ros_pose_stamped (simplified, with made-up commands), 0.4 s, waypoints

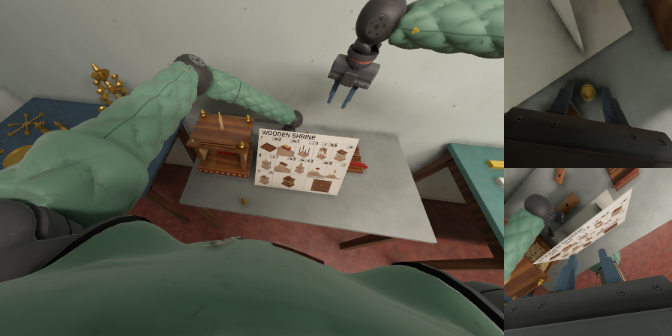R 636 -194 1230, 0 0 -100, -38 -92 0, 36. L 744 -53 799, -21 21 -96, 70 71 0, 45. Base. Head 9 59. Camera 134 6 1587, 51 8 -86, 16 -99 0
right_pose: {position: {x: 0.6359, y: -0.1937, z: 1.2296}, orientation: {x: -0.981, y: 0.196, z: 0.000, w: 0.001}}
right_gripper: {position: 0.0356}
left_pose: {position: {x: 0.7442, y: -0.0535, z: 0.7986}, orientation: {x: -0.376, y: -0.915, z: -0.056, w: 0.138}}
left_gripper: {position: 0.0452}
base: {forward: 0.0000, left: 0.0000, turn_left: 0.000}
head: {pan: 0.157, tilt: 1.023}

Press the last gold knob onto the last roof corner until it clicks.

right_pose: {position: {x: 0.6366, y: -0.1942, z: 1.2291}, orientation: {x: -0.981, y: 0.196, z: 0.004, w: 0.000}}
left_pose: {position: {x: 0.7449, y: -0.0535, z: 0.7976}, orientation: {x: -0.378, y: -0.914, z: -0.054, w: 0.141}}
left_gripper: {position: 0.0003}
